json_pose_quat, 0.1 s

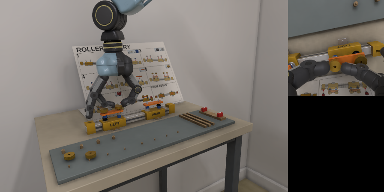R 825 -369 69, 0 0 -100, 90 44 0, 18, tips 0 -23 159, 30 95 176, 0 19 160, -30 97 176. Camera 618 261 272, 18 -95 -26, -98 -17 -5
{"arm": {"position": [0.825, -0.369, 0.069], "rotation": [0.000, -0.531, -0.847, 0.001], "gripper": 0.018, "thumb": [0.000, -0.023, 0.159], "index": [0.030, 0.095, 0.176], "middle": [0.000, 0.019, 0.160], "ring": [-0.030, 0.097, 0.176]}}

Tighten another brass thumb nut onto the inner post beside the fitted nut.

{"arm": {"rotation": [0.000, -0.352, -0.936, 0.001], "gripper": 0.022, "thumb": [0.000, -0.025, 0.159], "index": [0.030, 0.101, 0.173], "middle": [0.000, 0.021, 0.160], "ring": [-0.030, 0.103, 0.172]}}
